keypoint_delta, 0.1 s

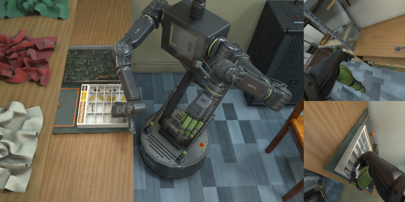R -91 1191 900, 16 84 52, -99 14 9, 6, tips 18 32 106, 18 63 108, 6 43 74, -10 41 64, -21 39 59. L 182 846 616, 0 100 0, 72 0 69, 96, tips 15 12 123, 21 -106 124, 4 -106 125, -13 -107 122, -28 -104 102. Base. Camera 1231, 4 77 64, 100 -5 0

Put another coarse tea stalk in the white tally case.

R499493500505500499496501500t500500500i501500500m500500500r500500501l500500500 L500500500500500500500500500 B500500500
